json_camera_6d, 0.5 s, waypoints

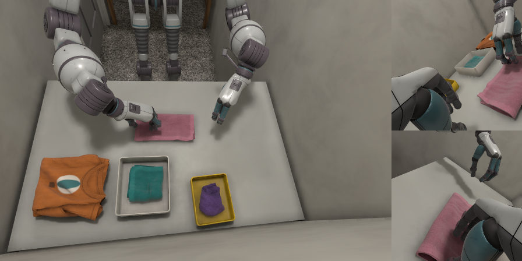R -211 -25 838, -12 42 90, 99 -2 14, 43, tips 21 26 153, 30 90 155, 5 90 154. L 93 -67 835, -22 61 76, 36 -67 65, 29, tips 22 -33 153, 30 -83 154, 6 -83 154. Base. Camera 822, 13 -41 -90
{"right": {"position": [-0.211, -0.025, 0.838], "rotation": [-0.073, -0.908, 0.412, 0.990, -0.015, 0.142], "gripper": 0.043, "thumb": [0.021, 0.026, 0.153], "index": [0.030, 0.090, 0.155], "middle": [0.005, 0.090, 0.154]}, "left": {"position": [0.093, -0.067, 0.835], "rotation": [-0.904, -0.421, 0.071, 0.363, -0.671, 0.647], "gripper": 0.029, "thumb": [0.022, -0.033, 0.153], "index": [0.030, -0.083, 0.154], "middle": [0.006, -0.083, 0.154]}, "base": [0.000, 0.000, 0.000]}

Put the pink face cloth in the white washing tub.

{"right": {"position": [-0.212, -0.018, 0.860], "rotation": [-0.072, -0.908, 0.412, 0.990, -0.014, 0.142], "gripper": 0.043, "thumb": [0.022, 0.026, 0.153], "index": [0.030, 0.090, 0.155], "middle": [0.006, 0.090, 0.154]}, "left": {"position": [0.093, -0.067, 0.835], "rotation": [-0.904, -0.421, 0.071, 0.363, -0.670, 0.647], "gripper": 0.029, "thumb": [0.022, -0.033, 0.153], "index": [0.030, -0.083, 0.154], "middle": [0.006, -0.084, 0.154]}, "base": [0.000, 0.000, 0.000]}
